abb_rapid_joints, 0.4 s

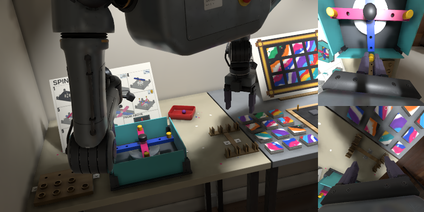R joints 59 78 -124 140 -42 -48 21, 127 -301 134, 0 0 -100, -94 -33 0, 76. L joints -6 13 -35 114 30 -103 61, 332 125 119, 1 1 -100, -81 59 0, 16. Torso joints 587. Base. Camera -540 500 645, 75 -51 -42, -60 -79 -11
T_ROB_R: MoveAbsJ [59.3,78.1,-123.6,139.8,-41.6,-48.5,21.5], vmax, fine, tool0;
T_ROB_R: g_MoveTo 76.4;
T_ROB_L: MoveAbsJ [-6.4,12.8,-34.9,113.8,29.9,-102.6,60.9], vmax, fine, tool0;
T_ROB_L: g_MoveTo 16.5;
Set_torso [586.7];
Set_base [0.0,0.0,0.0];

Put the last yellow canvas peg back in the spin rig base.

T_ROB_L: MoveAbsJ [-6.7,11.9,-35.9,112.2,29.9,-101.1,61.2], vmax, fine, tool0;
T_ROB_L: g_MoveTo 0.5;
